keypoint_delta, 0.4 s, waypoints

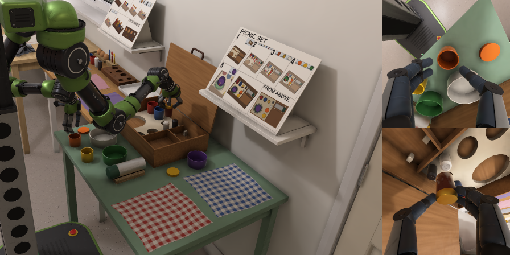R -34 858 1711, -6 89 46, -100 -5 -5, 35, tips 0 -26 145, 12 25 147, -12 26 147. L -468 927 1544, 0 100 0, 22 0 98, 50, tips 0 34 145, 12 -33 146, -12 -33 146. Base. Camera 1027, 4 49 87, 100 -9 0

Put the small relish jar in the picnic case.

R486543562486498501515500503t500510497i500491498m500491498 L500500500501500505499500496t500500500i500500500m500500500 B500500500
